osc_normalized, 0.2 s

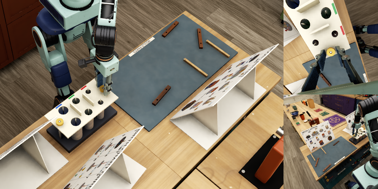R 470 -175 142, 0 0 -100, -100 1 0, 36. Base. Camera 1296 -801 1539, -41 42 -81, 62 78 9

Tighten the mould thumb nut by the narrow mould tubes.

[0.003, 0.002, -0.001, 0.002, 0.006, 0.639, 0.46, 0.000, 0.000, 0.000]
